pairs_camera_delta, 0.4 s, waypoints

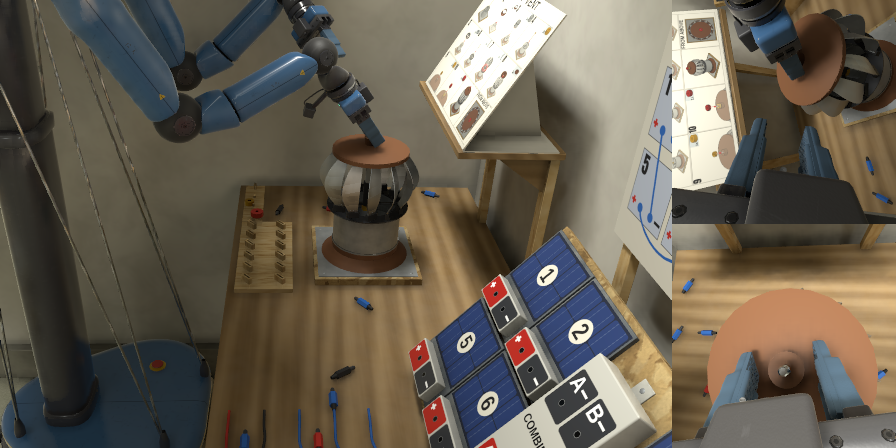R 83 -200 1531, 52 66 54, 25 48 -84, 52. L -5 -388 1600, 53 82 -21, -54 52 67, 33. Base. Camera 893, 4 -87 -49

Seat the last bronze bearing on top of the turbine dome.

R: position x=-21 y=-30 z=-25 rotation rx=-0.1 ry=-0.8 rz=-0.6 | L: position x=-20 y=+28 z=+21 rotation rx=-5.4 ry=-25.4 rz=+3.5 | base forward=+0 left=+0 turn_left=+0.0
